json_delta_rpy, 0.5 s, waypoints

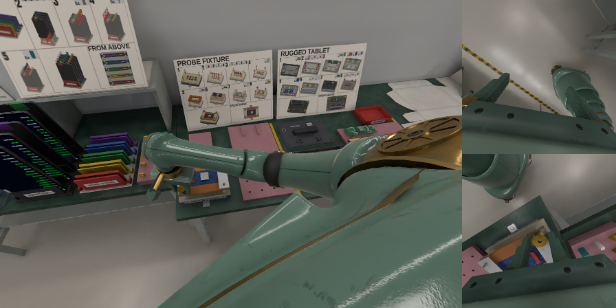R 422 -83 74, 0 0 -100, 71 71 0, 34. L 322 470 199, 0 0 -100, 0 -100 0, 110. Base. Head -38 53. Camera 113 -45 623, 47 -37 -80, -62 -79 0

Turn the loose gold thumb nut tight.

{"right": {"position": {"x": 0.0, "y": -0.7, "z": 0.3}, "rotation": {"roll": 0.0, "pitch": 0.1, "yaw": 30.7}, "grip": 0.01}, "left": {"position": {"x": -0.1, "y": -0.3, "z": -0.2}}, "base": {"forward": 0.1, "left": 0.2, "turn_left": 0.0}, "head": {"pan": 0.1, "tilt": 0.0}}
